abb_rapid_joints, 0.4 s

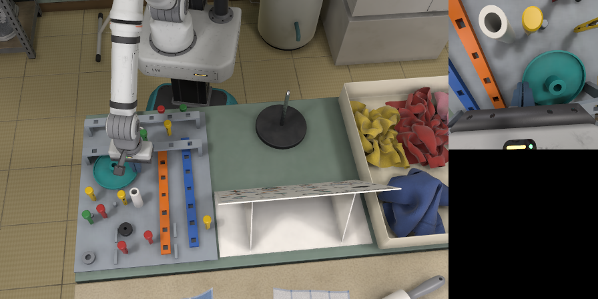R joints 1 32 107 0 41 -4, 576 -9 35, 0 0 -100, 5 -100 0, 1. Torso joints 470. Camera 1157 313 1208, -50 -6 -87, -13 99 1
MoveAbsJ [0.9,31.7,106.9,-0.1,41.3,-4.0], vmax, fine, tool0;
g_MoveTo 1.4;
Set_torso [469.8];

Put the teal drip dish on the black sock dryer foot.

MoveAbsJ [-8.8,30.5,105.4,-0.1,44.1,5.8], vmax, fine, tool0;
g_MoveTo 0.0;
